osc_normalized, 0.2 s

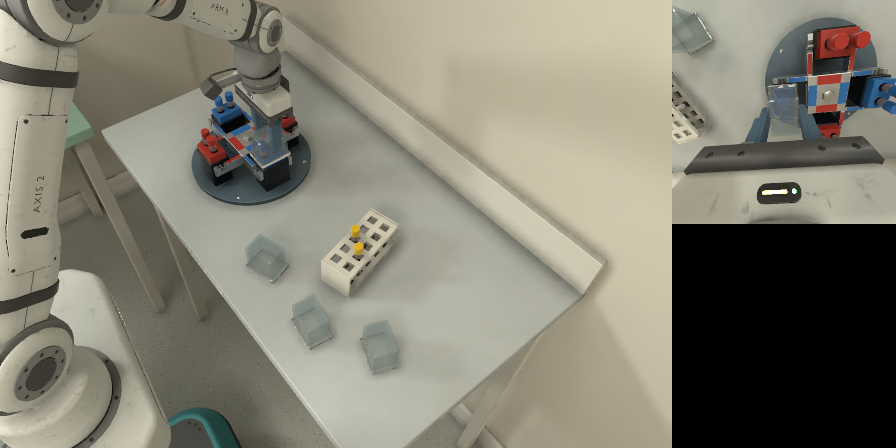R 525 265 126, 1 0 -100, -9 100 0, 39. Base. Camera 230 -432 818, 33 52 -79, 85 -53 1

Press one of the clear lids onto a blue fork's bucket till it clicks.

[-0.001, -0.002, -0.033, 0.000, 0.000, 0.000, 0.45, 0.000, 0.000, 0.000]
